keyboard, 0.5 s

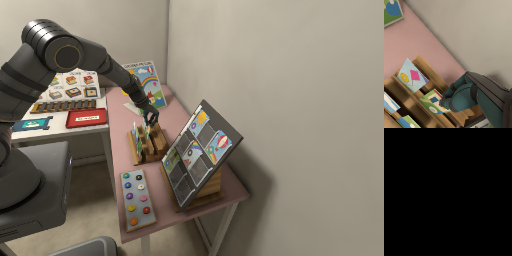R -151 479 718, -17 98 -7, 90 18 40, 0, tips 12 31 105, 18 40 105, 4 42 105. Base. Camera 611, 6 56 83, 99 -11 0

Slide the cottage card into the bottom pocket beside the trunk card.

> d18 r45 s25 e1 l1
